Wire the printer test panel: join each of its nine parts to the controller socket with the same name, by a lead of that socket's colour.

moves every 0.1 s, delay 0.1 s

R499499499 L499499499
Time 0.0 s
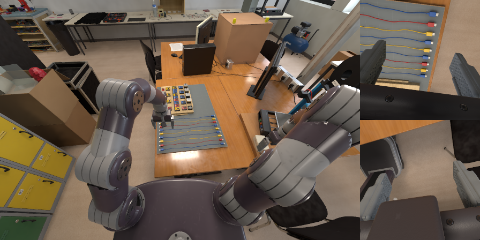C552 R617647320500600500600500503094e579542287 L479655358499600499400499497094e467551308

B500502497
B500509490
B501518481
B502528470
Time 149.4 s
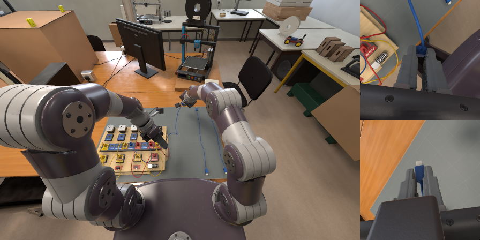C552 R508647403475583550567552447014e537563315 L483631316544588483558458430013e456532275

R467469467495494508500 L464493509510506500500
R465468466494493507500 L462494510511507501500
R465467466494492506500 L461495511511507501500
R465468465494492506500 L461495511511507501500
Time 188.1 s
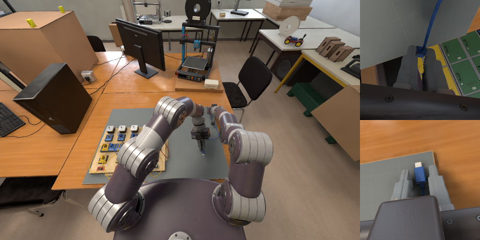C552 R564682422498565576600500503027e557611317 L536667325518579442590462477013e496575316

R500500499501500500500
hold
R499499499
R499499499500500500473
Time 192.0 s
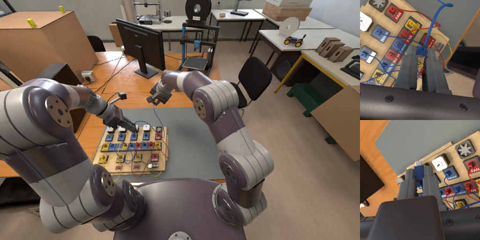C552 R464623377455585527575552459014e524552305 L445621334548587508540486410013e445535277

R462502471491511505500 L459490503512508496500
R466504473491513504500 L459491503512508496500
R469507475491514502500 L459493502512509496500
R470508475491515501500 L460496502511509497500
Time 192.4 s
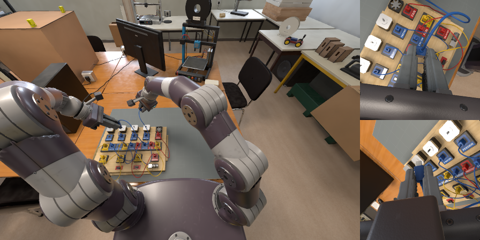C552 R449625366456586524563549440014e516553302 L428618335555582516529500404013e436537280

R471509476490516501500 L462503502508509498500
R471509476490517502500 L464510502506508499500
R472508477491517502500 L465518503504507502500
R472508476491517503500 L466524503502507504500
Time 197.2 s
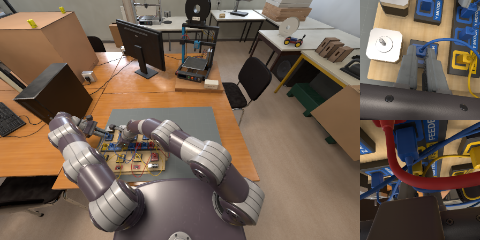C551 R410672340437577498504501400014e493591306 L388673355565576502503501400013e396603312

R501497499 L501498500
L501497499
hold
hold
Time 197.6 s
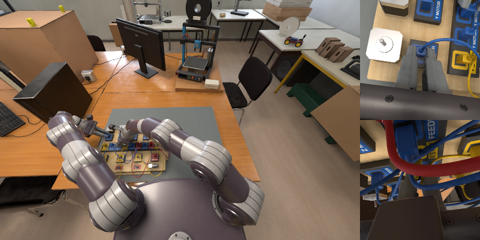C552 R411672339438579498504500400014e494590304 L389673355564576501502500400013e398600311

R501497499500500501510 L501497499501500501510
hold
L501499499500500500500
L501500499
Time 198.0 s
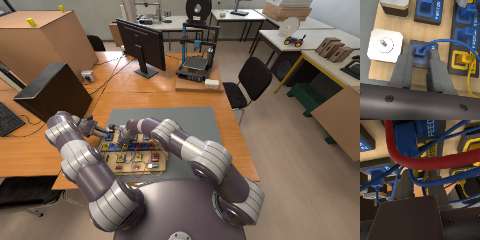C552 R411671339438578498504501400024e494589305 L388673355564577502502500400023e398600311

R501499499 L501499499
R502494499500500499500 L500493499500500501500
R505488499500500498500 L499486498500500502500
R509478499500500497500 L498475496500500503500
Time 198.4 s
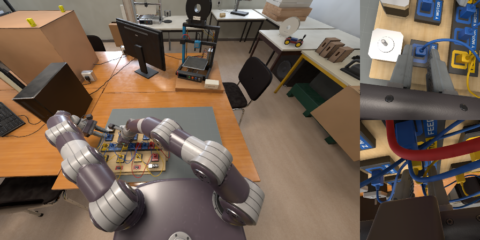C552 R411669339439579498504500400024e494587304 L388670355563577502502500400023e398598311

R514471500500500497500 L498466494500500504500
R521466500500500497500 L503458489
R528466500500500498523 L508453483500500501523
R536468500500500500500 L514452478500500499500
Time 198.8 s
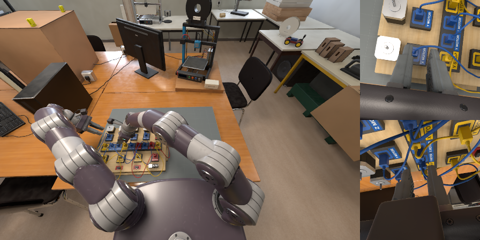C552 R419656339441581498503500400035e500574303 L388655351560580502503500400023e401581307

R541471500500500501535 L518453475500500498540
R543472500499500502500 L520457475500500497524
R544473500499500503524 L517463478500500497530
R543474501 L512474485
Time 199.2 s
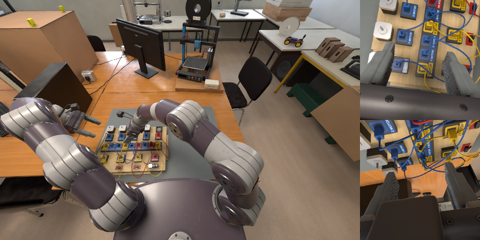C552 R436645340438579498503500400094e513562300 L395637342562578503503501400094e407563299

R543475501500499502500 L508483490499500498500
R538477500499500502500 L505492495
R534480500499500502500
R524485500
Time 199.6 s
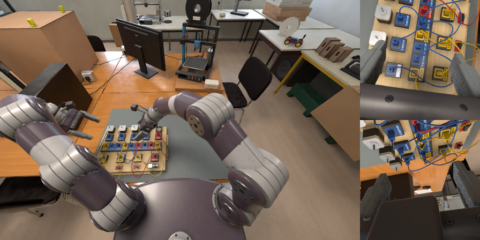C552 R452635341436577498503500400094e524553296 L397633339564577502503500400093e408560298

R516491499
R508495499500500500500
R503498499
hold
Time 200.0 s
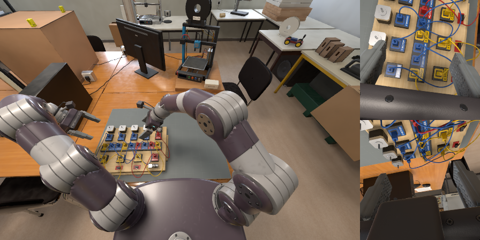C552 R455633341435576498503500400094e527551294 L397633339564577502503500400093e408560298

hold
hold
hold
hold
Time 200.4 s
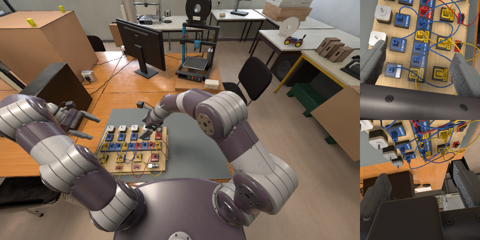C552 R456633341435576498503500400094e527552295 L397633339564577502503500400093e408560298

hold
hold
hold
hold
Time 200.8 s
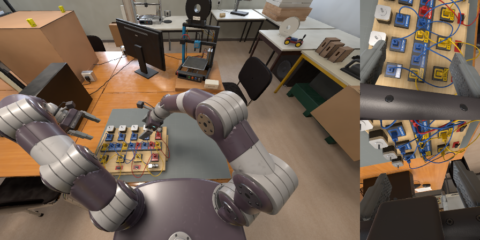C552 R456633341435576498503500400094e527552295 L397633339564577502503500400093e408560298

done
